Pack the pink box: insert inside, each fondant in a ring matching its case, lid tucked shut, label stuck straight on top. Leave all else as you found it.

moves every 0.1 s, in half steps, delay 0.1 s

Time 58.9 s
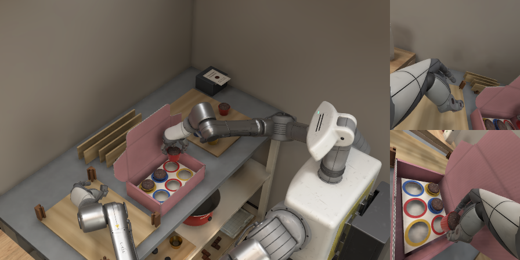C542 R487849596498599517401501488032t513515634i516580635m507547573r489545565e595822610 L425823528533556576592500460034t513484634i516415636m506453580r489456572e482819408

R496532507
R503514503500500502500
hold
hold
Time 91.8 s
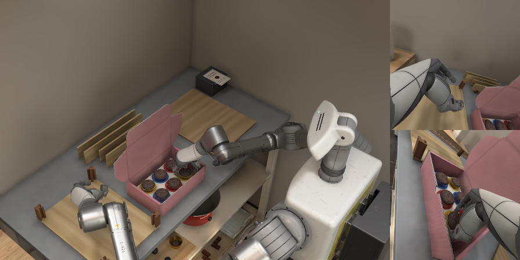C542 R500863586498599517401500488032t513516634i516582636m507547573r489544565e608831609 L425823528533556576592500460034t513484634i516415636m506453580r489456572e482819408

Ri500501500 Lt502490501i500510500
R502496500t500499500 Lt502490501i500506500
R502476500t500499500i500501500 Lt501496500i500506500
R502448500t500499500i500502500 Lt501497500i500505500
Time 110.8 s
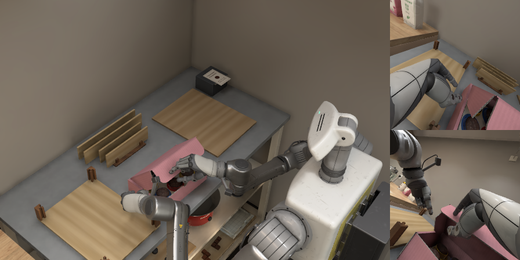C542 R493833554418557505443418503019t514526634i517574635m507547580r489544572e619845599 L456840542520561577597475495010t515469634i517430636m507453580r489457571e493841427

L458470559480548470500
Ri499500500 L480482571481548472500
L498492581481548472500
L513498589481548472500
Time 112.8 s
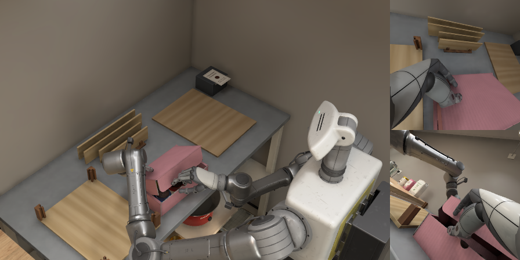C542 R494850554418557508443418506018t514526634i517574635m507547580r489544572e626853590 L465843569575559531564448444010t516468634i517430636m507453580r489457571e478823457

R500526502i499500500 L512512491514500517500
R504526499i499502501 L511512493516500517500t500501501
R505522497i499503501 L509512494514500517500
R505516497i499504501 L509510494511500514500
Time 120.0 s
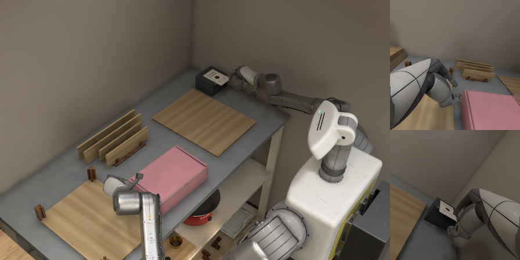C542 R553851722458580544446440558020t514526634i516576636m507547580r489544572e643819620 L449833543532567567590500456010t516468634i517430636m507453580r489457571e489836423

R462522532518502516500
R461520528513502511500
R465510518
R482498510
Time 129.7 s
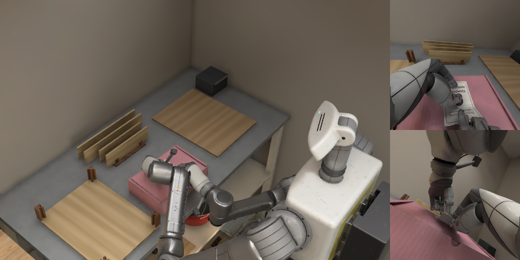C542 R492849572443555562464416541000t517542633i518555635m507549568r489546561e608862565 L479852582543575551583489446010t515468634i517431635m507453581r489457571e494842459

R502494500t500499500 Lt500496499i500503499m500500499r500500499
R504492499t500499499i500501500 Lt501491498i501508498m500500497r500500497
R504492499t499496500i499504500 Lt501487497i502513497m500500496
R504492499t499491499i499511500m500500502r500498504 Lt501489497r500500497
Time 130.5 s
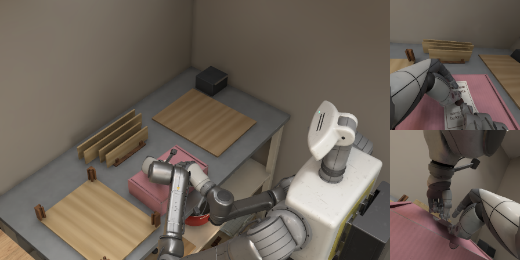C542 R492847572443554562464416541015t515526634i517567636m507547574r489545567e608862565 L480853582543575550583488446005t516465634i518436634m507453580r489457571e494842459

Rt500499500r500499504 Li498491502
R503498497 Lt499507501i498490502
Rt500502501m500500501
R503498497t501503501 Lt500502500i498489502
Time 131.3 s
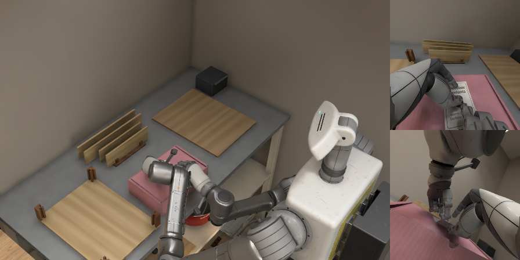C542 R493848571443554562464416541013t515528635i516568636m507547580r489544571e608862565 L480852582543575550583489446012t515471635i517434635m507453580r489457571e494842459

Rt501503499 Li497486502
hold
Li497485501
R503498497
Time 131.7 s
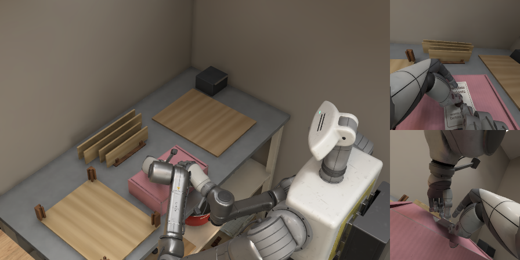C542 R493848571443554562464416541011t515530634i516568636m507547580r489544571e608862565 L480852582543575550583489446009t515469635i517433635m507453580r489457571e494842459

Li497485502
Li497485502
hold
hold
R502498500
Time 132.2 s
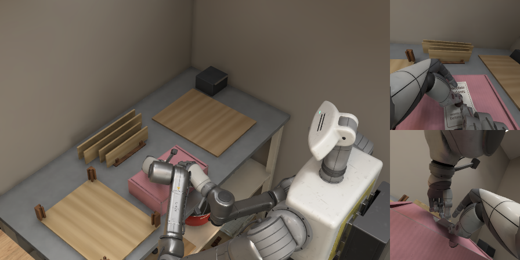C542 R493848571443554562464416541011t515530634i516568636m507547580r489544571e608862565 L480852582543575550583489446010t515469635i517431635m507453580r489457571e494842459

Rt500501500 Li496485502
hold
hold
hold
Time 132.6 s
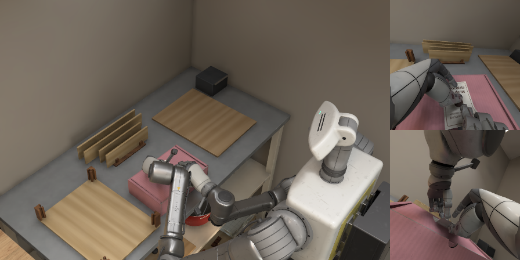C542 R493847571443554562464416541010t515531634i516568636m507547580r489544571e608862565 L480852582543575551583489446011t515469635i516430635m507453580r489457571e494842459

Rt500501500 Li497486502
Rt500502500
R503498497
R516498488
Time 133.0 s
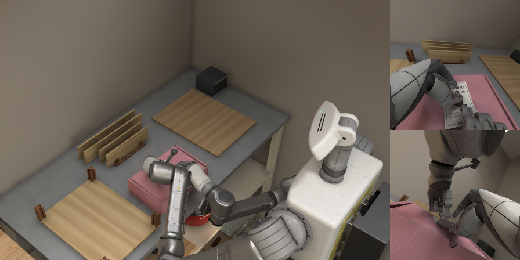C542 R493847571443554562464416541009t516532634i516568636m507547580r489544571e609862565 L480852582543575551583489446011t515469635i516430636m507453580r489457571e494842459

R531494476 L500504498
R549484474e529510493 L508488492
R563472479e536510498 L518476481500498502500
R571456489e542508502 L537482467506500507500i498493500
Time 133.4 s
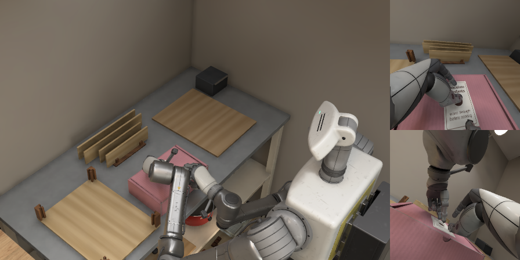C542 R502845567443555561464416541008t516533634i516568636m507547580r489544571e614864563 L481850580542575551584489446017t515469635i514418637m507453580r489457571e494842458

R577446496e542506504 L548496460509500510500i501509499
R572446499e537504508 L538516468i502513498
R560458502e530502507 L519526485505500503500
R542470504e520500506 L505522497505502503500i501506499
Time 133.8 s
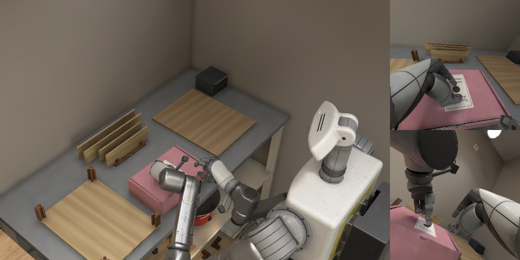C542 R516835566443555561464416541008t516533634i516568636m507547580r489544571e623865564 L488852574538575554584496446012t515469635i516428636m507453580r489457571e499848451

R528480504 L502508500506502507500
R515488501 L504504499506500509500
L504502499506500509500
L502504500506500507500
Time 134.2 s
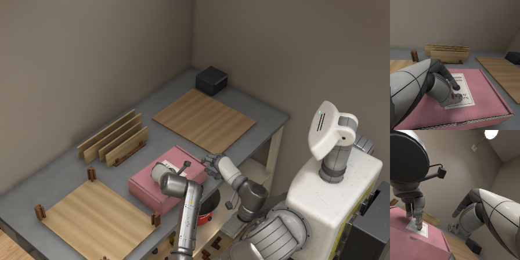C542 R519832566443555562464416541008t516533634i516568636m507547580r489544571e624865564 L488853574534574558584504445010t515468635i516430636m507453580r489457571e502850450

L500500500t500500499
L497482495500500500500
L489462486497498497500
L472444470499496494500
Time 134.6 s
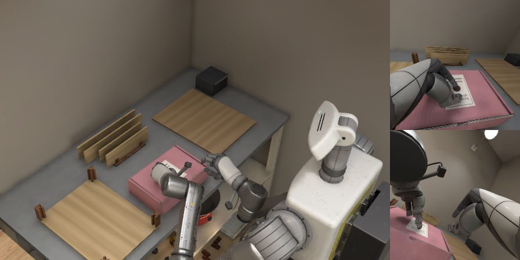C542 R519832567443555562464416541008t516533634i516568636m507547580r489544571e624865564 L486848573535574558584502446010t516468634i516430636m507453580r489457571e500849449

L458440452501494494500
L446446437504492493500t500500501
L440458428507488494500
L435464425509486496500e486484431
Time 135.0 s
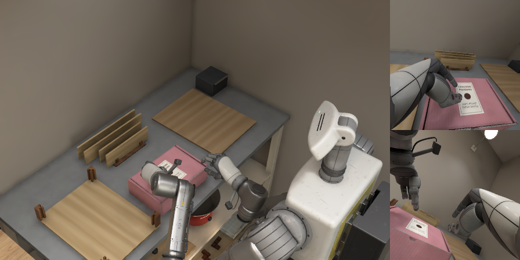C542 R519832566443555562464416541008t516533634i516568636m507547580r489544571e624865564 L476839562534571562587500451010t515468634i516430636m507453580r489457571e495845440

L435466427509486496500
L443466433509490496500
L452472444507490496500
L464478459505492497500
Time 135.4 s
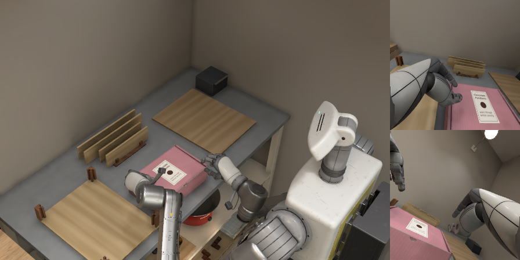C542 R519832566443555562464416541008t516533634i516568636m507547580r489544571e624865564 L462832547530565569592500460010t515468635i516430636m507453580r489457571e494842427

L477486473
L490492486502498500500
hold
hold
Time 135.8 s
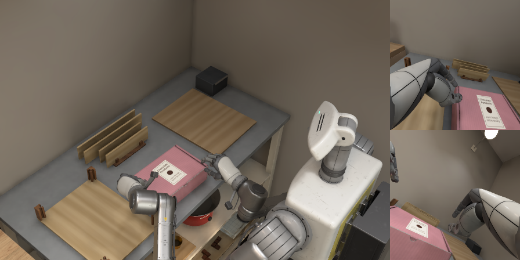C542 R519832566443555562464416541008t516533634i516568636m507547580r489544571e624865564 L460831544530564571592500461010t515468635i516430636m507453580r489457571e494841424

hold
hold
L502498501
L505498503
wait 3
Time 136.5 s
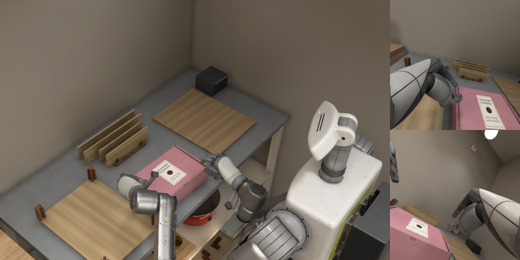C542 R519832566443555562464416541008t516533634i516568636m507547580r489544571e624865564 L460831545530564571592500461010t515468635i516430636m507453580r489457571e494841424

hold
hold
hold
hold
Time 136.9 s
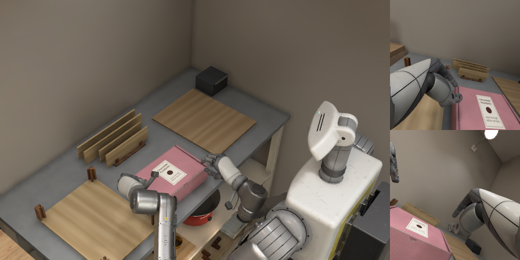C542 R519832566443555562464416541008t516533634i516568636m507547580r489544571e624865564 L460831545530564571592500461010t515468635i516430636m507453580r489457571e494841424

hold
hold
hold
hold
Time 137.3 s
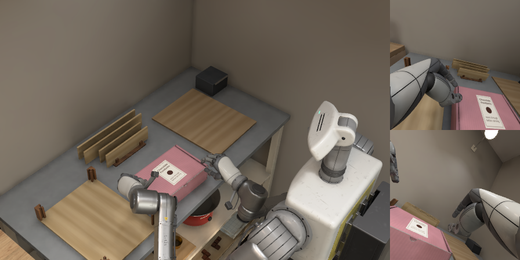C542 R519832566443555562464416541008t516533634i516568636m507547580r489544571e624865564 L460831545530564571592500461010t515468635i516430636m507453580r489457571e494841424

done
